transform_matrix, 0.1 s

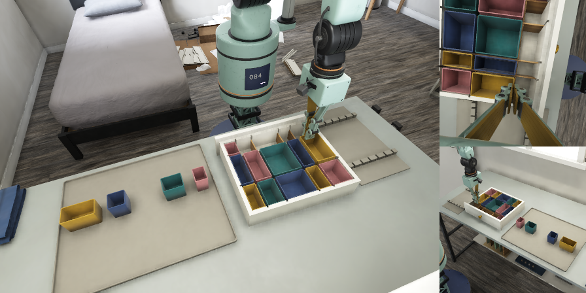R 564 -1 82, 2 0 -100, -100 3 -2, 2. Camera 1055 -462 713, -64 18 -75, 32 95 -5
matrix: -0.034 -0.999 0.022 0.564 -0.999 0.034 0.002 -0.001 -0.003 -0.022 -1.000 0.082; gripper: 0.002

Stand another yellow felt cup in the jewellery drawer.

matrix: -0.034 -0.999 0.021 0.564 -0.999 0.034 -0.006 -0.001 0.006 -0.022 -1.000 0.076; gripper: 0.017
